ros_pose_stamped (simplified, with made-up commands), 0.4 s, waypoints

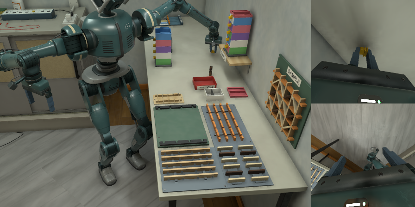R 343 -488 246, 0 0 -100, -90 -43 -1, 110. L 75 770 30, -16 26 -95, -84 -54 -1, 21. Base. Camera 1427 -649 960, -67 45 -59, 57 82 -1
right_pose: {position: {x: 0.3432, y: -0.4881, z: 0.2463}, orientation: {x: -0.845, y: 0.535, z: -0.001, w: 0.003}}
right_gripper: {position: 0.1100}
left_pose: {position: {x: 0.0746, y: 0.7697, z: 0.0305}, orientation: {x: -0.868, y: 0.472, z: 0.135, w: 0.077}}
left_gripper: {position: 0.0208}
base: {forward: 0.0000, left: 0.0000, turn_left: 0.000}

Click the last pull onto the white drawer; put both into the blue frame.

right_pose: {position: {x: 0.3433, y: -0.4883, z: 0.2462}, orientation: {x: -0.845, y: 0.535, z: -0.001, w: 0.003}}
left_pose: {position: {x: 0.1080, y: 0.6235, z: 0.0460}, orientation: {x: -0.867, y: 0.482, z: 0.113, w: 0.065}}
left_gripper: {position: 0.0150}
base: {forward: 0.0001, left: -0.0001, turn_left: 0.000}
